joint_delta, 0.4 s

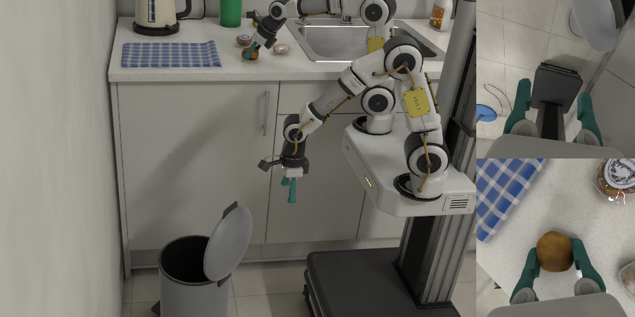R joints 19 3 -18 104 2 44 -2, 426 -449 932, 41 -30 -86, -59 -81 0, 46. L joints -17 17 -3 123 1 41 13, 391 92 726, 0 0 -100, 0 -100 0, 72. Torso joints 436. Camera 738 1318 1564, -14 -85 -51, -99 13 5

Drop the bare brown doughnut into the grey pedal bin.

R483447516510455500551499
